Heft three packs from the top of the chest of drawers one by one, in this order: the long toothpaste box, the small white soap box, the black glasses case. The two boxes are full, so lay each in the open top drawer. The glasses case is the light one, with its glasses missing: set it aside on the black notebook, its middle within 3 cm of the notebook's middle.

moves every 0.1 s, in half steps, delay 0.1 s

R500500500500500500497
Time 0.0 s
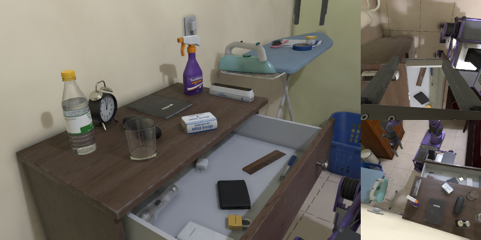C524 R616539528500600500571500430080e650471447

R489508499500506500500
R472518498500516500500
R458530497500526500500
R448536498500532500496
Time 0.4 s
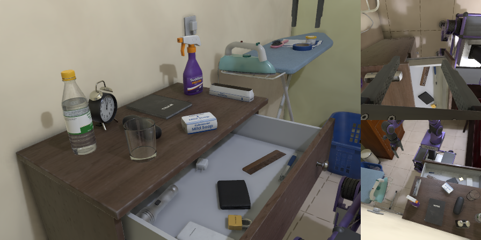C524 R612541528500600500565500424077e649471448

R441540496500536500500
R439538495500536500500
R442538495500536500500
R442540498500536500500
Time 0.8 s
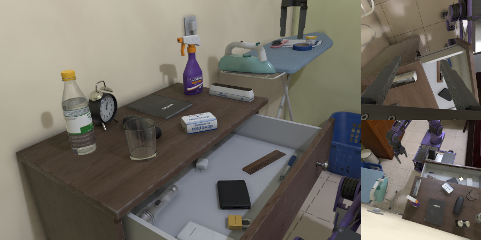C524 R599550527500600500542500409073e643474452

R441540496500536500500
R439540495500536500495
R441540496501536502500
R442540498501536502500
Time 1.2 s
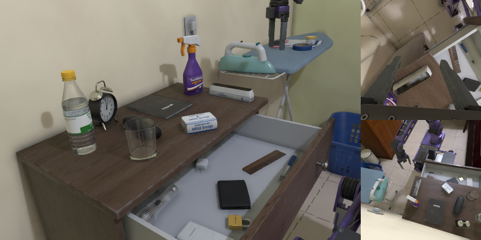C524 R586559527500600500515500401068e636478456

R441538496500534500500
R441540496500534500500
R441540496502536499500
R441538496502536499495
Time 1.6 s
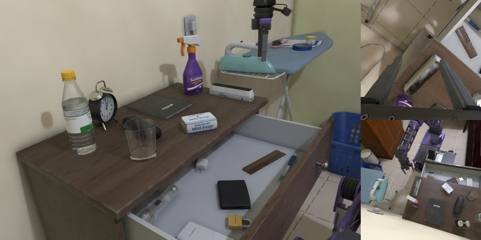C524 R573568526500600500488500401068e627483459

R441540496501536502500
R441540496501536502500
R442538498500536500500
R441540496500536500500
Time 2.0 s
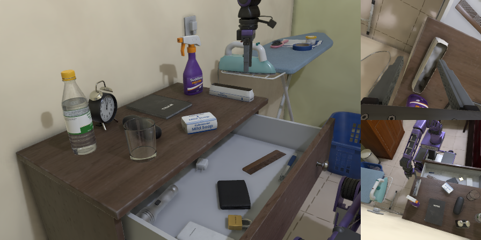C524 R560576525500600500461500408063e617490461

R446538497501532502500
R451532495501528502500
R463524498500522500500
R475518498500516500500
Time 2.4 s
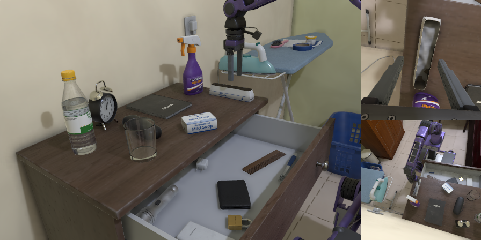C524 R548584525500600500441500419063e608499463

R486510499
hold
hold
R502504499500502500496
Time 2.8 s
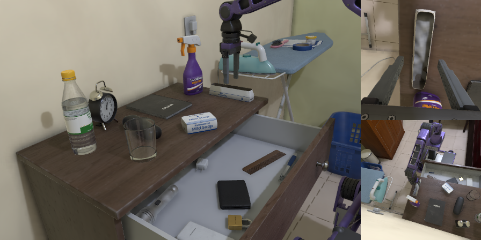C524 R546586525500600500437500422063e605502464

R502524499
R500546497500500500496e501510510
R500554497
R500548497
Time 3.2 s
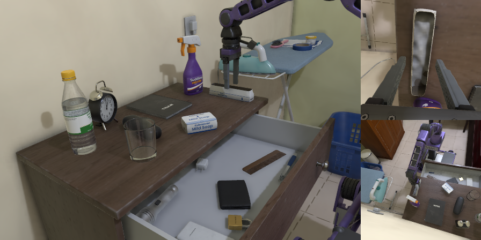C524 R546593524500600500436500423055e605503465

R499534498
R500522500
R500510500
R500504500500500500497
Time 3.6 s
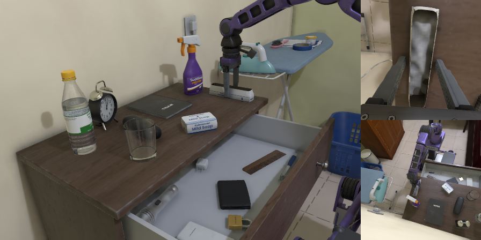C524 R546600524500600500436500423055e604506466

R500500500
R500500500500500500496
hold
R500498500500500500496
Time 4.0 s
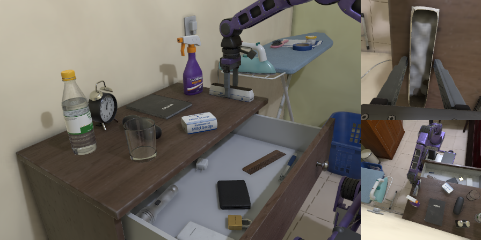C524 R546600524500600500436500423048e604506466

hold
R500500500500500500496
hold
R500500500500500500496
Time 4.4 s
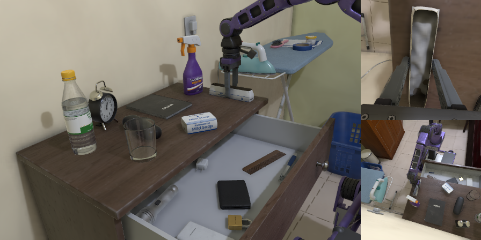C524 R546600524500600500436500423042e604506466

hold
R500484500498500501496
R500454500
R500430500
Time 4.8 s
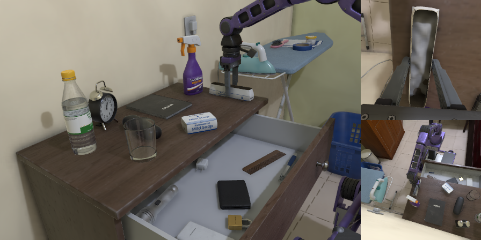C524 R546597524500600500436500423041e604505466

R500420500
R498430501
R500452500
R500474500
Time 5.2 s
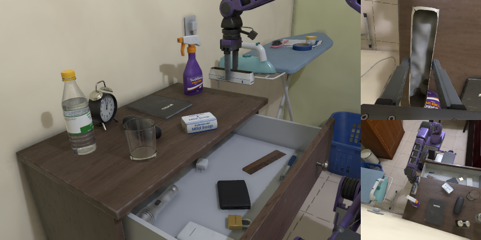C524 R546582524500600500436500423041e607501464

hold
hold
R500500500
hold
R501500483
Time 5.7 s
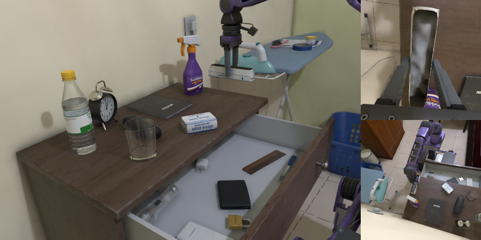C524 R546580524500600500436500423041e607500463

R504502454
R506502425
R509502407
R509504399
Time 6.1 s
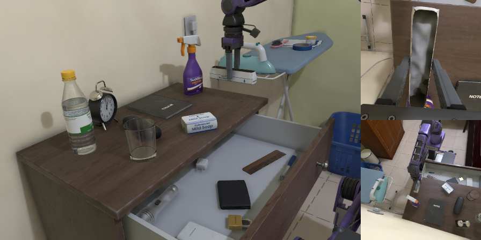C524 R546580515500600500436500423041e609494457

R511504397
R512504396
R511504394
R509506396500498500500
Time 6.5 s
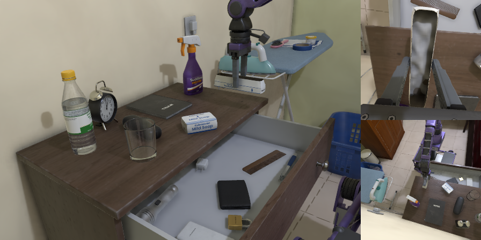C524 R548581492500600500436500423041e614483445

R509506396
R509504396
R509504396
R509506396
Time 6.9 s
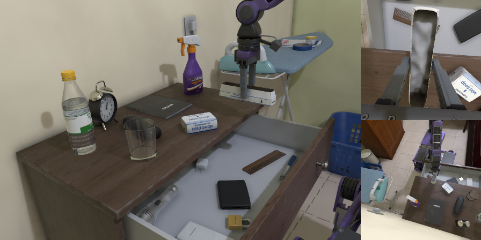C524 R550583469499600500437500422041e618476433

R509510396
R509526404e507492475
R507548417e491502484
R507572438e471514491
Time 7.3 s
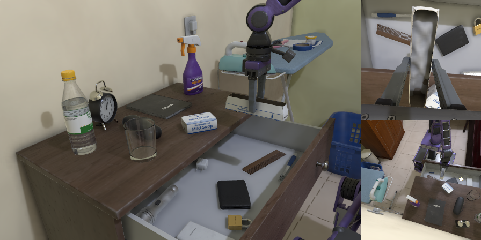C524 R552586446500600500437500422041e621473425

R504590462e453526501
R501598483500500500500e441534509
R499602496e437542513
R500600500
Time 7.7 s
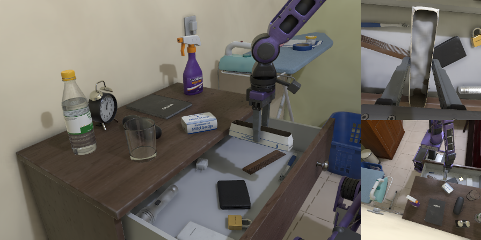C524 R553605437500600500437500422041e612478425

R500594503
R497584503
R495572504
R497560503
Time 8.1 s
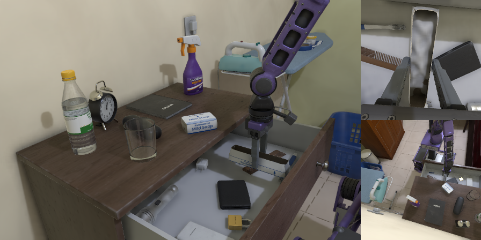C524 R552626437500600500437500422041e598489428

R498548501
R500536500
R501522502
R501512502
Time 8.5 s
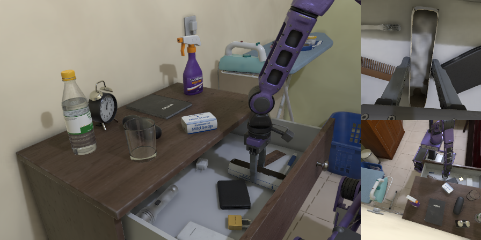C524 R552638437500600500437500422041e591496429

R500506500
R500504500500500500512
hold
hold
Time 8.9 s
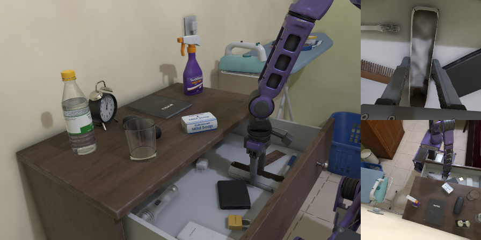C524 R552640437500600500437500422042e590498430

hold
hold
hold
R500470500
R500438500500498500503
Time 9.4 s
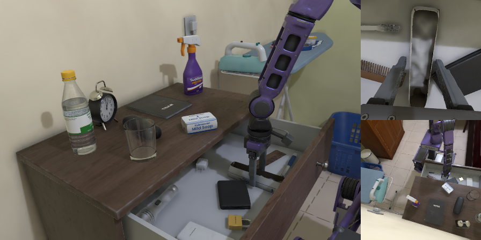C524 R552639438500600500437500422053e590498430

R500416500501492502500
R497406500504484505500
R497398500504476507500
R497398500505470509500
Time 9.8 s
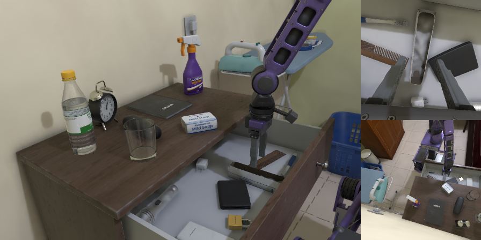C524 R552620437497600502444500417056e601486427

R497400503505468509500
R494400502505468509500
R485410508504468510500
R474422513502468511503
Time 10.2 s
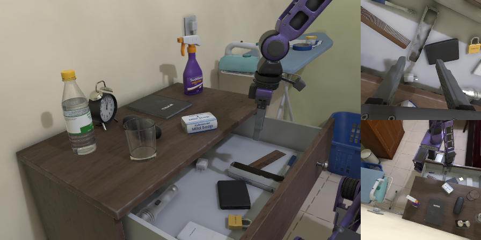C524 R551598438489599504466500406056e618474424

R458440521502468511500
R446458529503468513510e505502527
R430480538502468511500e482516540
R418492546499468511507
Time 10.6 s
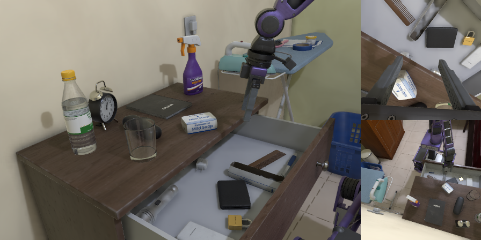C524 R541586444479598503490500401066e624471427

R411502547498468513500
R412506548499470514507
R422508545499472511500
R433506535498476510500
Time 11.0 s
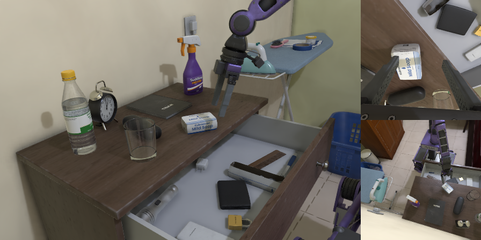C524 R522586454470595496514500401080e615479439

R452502527499484508500
R469502516500490506500
R485500508
hold
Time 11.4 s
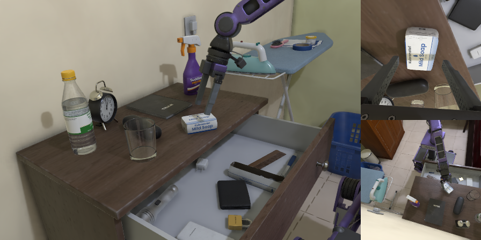C524 R512587460467594491525500403080e610486447

hold
hold
R495524497500498500496
R490548495
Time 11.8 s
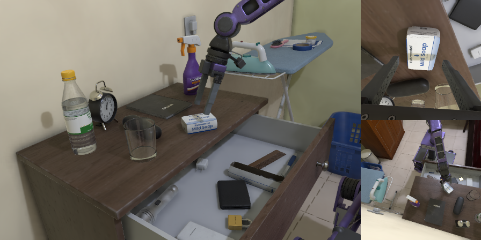C524 R512587460466594491525500403079e609487447

R490554495
R492544497
R492532497
R495522497
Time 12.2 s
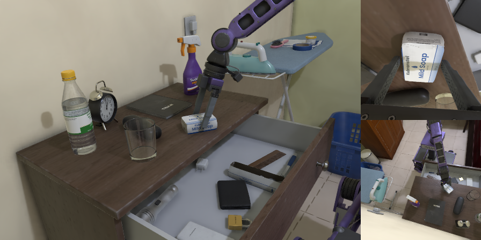C524 R510598459467594491526500403076e605492449

hold
hold
R500500500500500500496
hold
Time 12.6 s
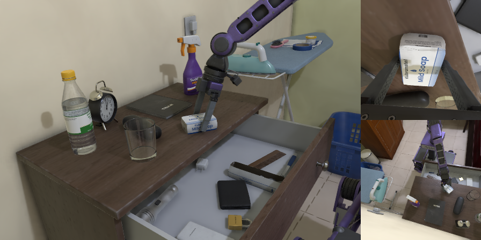C524 R509600458467594491526500403076e603493449

R500500500500500500496
hold
R500500500500500500496
hold
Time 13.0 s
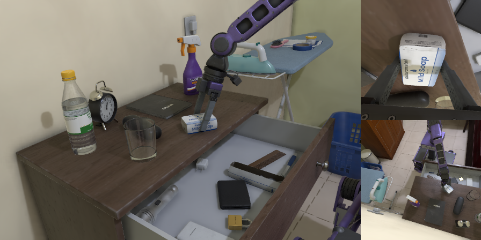C524 R509600459467594491526500403066e603493449

R500500500500500500496
hold
R500496500
R500470500
R500440500500500500506
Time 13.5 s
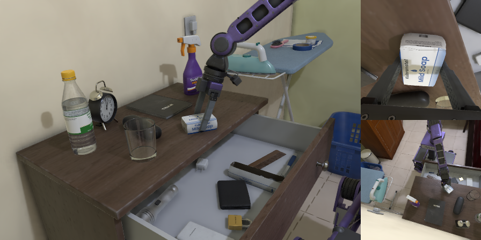C524 R509599459467594491526500403065e603493449

R500422500
R498422501
R498440501
R500464500
